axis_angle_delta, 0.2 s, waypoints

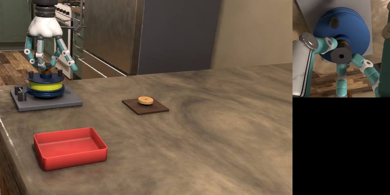R 494 134 126, 0 -1 -100, -100 -9 0, 32, tips 0 -24 147, 99 -32 140, 14 21 146, -13 19 146, -89 -29 145. Base. Camera -58 -788 421, 71 62 -34, 68 -72 10

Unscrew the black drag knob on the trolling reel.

position: 0.0 0.0 0.0; rotation: -0.01 0.01 -1.00 6.8; gripper: 3.3; thumb: 0.0 -0.1 -0.1; index: 0.0 0.0 0.0; middle: 0.1 0.1 -0.1; ring: -0.1 0.1 -0.1; little: 0.0 0.0 0.0
base: 0.0 0.0 0.0
